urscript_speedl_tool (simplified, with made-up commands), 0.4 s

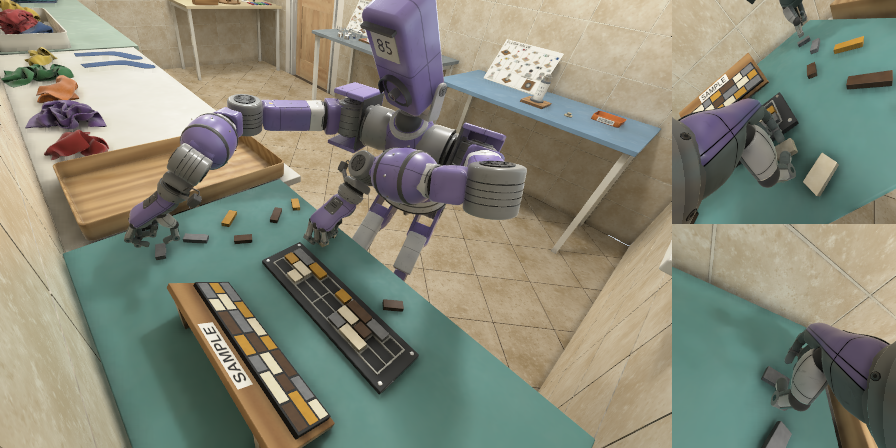R -363 576 558, 0 100 0, -93 0 -37, 15, tips 17 26 107, 18 68 108, 6 44 74, -10 40 66. L 25 585 623, 0 100 0, 78 0 63, 8, tips 18 -30 107, 18 -62 108, 6 -44 65, -10 -41 57. Base. Camera 605, 7 64 76, 99 -10 0

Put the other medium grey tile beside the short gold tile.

right: speedl(in_tool([0.000, 0.000, 0.000, 0.00, 0.00, 0.00]), a=5)
right: rq_move(215)
right: set_thumb([0.000, 0.000, 0.000])
right: set_index([0.000, 0.000, 0.000])
right: set_middle([0.000, 0.000, 0.000])
right: set_ring([0.000, 0.000, 0.000])
left: speedl(in_tool([-0.179, -0.033, -0.076, -0.05, -0.01, -0.04]), a=5)
left: rq_move(255)
left: set_thumb([0.000, 0.000, 0.000])
left: set_index([0.000, 0.000, 0.000])
left: set_middle([0.000, -0.003, -0.002])
left: set_ring([0.000, -0.003, -0.002])
set_base([0.000, 0.000, 0.000])
